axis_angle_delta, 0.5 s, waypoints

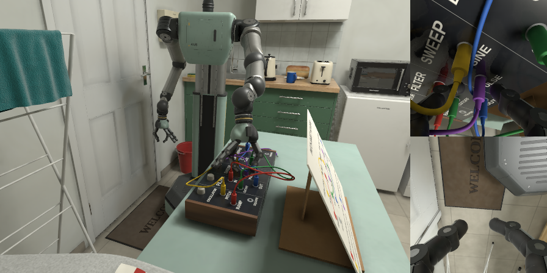R 87 -275 630, 12 -5 -99, 1 100 -5, 25, tips 0 -22 145, 23 102 129, 0 20 147, -23 102 129. L 828 325 885, 43 14 -89, -35 94 -3, 29, tips 0 23 145, 23 -103 128, 0 -24 146, -23 -102 129. Base. Camera 1573 343 1281, -91 -19 -36, -21 98 1

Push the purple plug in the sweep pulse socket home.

right position: 0.0 0.0 0.0; rotation: -0.27 -0.87 0.41 0.1; gripper: 2.5; thumb: 0.0 0.0 0.0; index: 0.0 0.0 0.0; middle: 0.0 0.1 0.0; ring: 0.0 0.0 0.0
left position: -2.8 -1.2 6.1; rotation: 0.99 -0.06 -0.12 0.1; gripper: 2.6; thumb: 0.0 0.0 0.0; index: 0.0 0.1 0.1; middle: 0.0 0.2 0.1; ring: 0.0 0.0 0.0
base: 0.0 0.0 0.0
